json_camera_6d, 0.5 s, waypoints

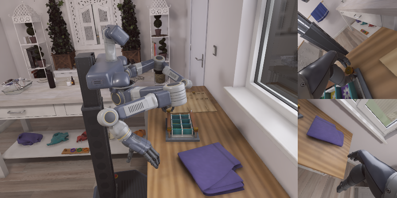R -26 252 816, 6 92 40, 99 1 -15, 96, tips 15 -12 123, 21 106 124, 4 106 125, -13 107 122, -28 104 102. L 143 81 1462, 2 92 40, 100 0 -5, 31, tips 15 -23 124, 24 -69 125, 6 -70 125, -10 -40 59, -22 -40 53. Base. Camera 755, -5 -92 -40
{"right": {"position": [-0.026, 0.252, 0.816], "rotation": [0.141, -0.402, 0.905, 0.988, 0.006, -0.151], "gripper": 0.096, "thumb": [0.015, -0.012, 0.123], "index": [0.021, 0.106, 0.124], "middle": [0.004, 0.106, 0.125], "ring": [-0.013, 0.107, 0.122], "little": [-0.028, 0.104, 0.102]}, "left": {"position": [0.143, 0.081, 1.462], "rotation": [0.044, -0.402, 0.915, 0.999, 0.001, -0.048], "gripper": 0.031, "thumb": [0.015, -0.023, 0.124], "index": [0.024, -0.069, 0.125], "middle": [0.006, -0.070, 0.125], "ring": [-0.010, -0.040, 0.059], "little": [-0.022, -0.040, 0.053]}, "base": [0.000, 0.000, 0.000]}

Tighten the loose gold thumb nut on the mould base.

{"right": {"position": [-0.026, 0.252, 0.816], "rotation": [0.141, -0.402, 0.905, 0.988, 0.006, -0.151], "gripper": 0.096, "thumb": [0.015, -0.012, 0.123], "index": [0.021, 0.106, 0.124], "middle": [0.004, 0.106, 0.125], "ring": [-0.013, 0.107, 0.122], "little": [-0.028, 0.104, 0.102]}, "left": {"position": [0.143, 0.081, 1.462], "rotation": [-0.834, -0.172, 0.525, 0.551, -0.328, 0.768], "gripper": 0.032, "thumb": [0.015, -0.023, 0.124], "index": [0.024, -0.069, 0.125], "middle": [0.006, -0.070, 0.125], "ring": [-0.010, -0.040, 0.066], "little": [-0.021, -0.039, 0.059]}, "base": [0.000, 0.000, 0.000]}
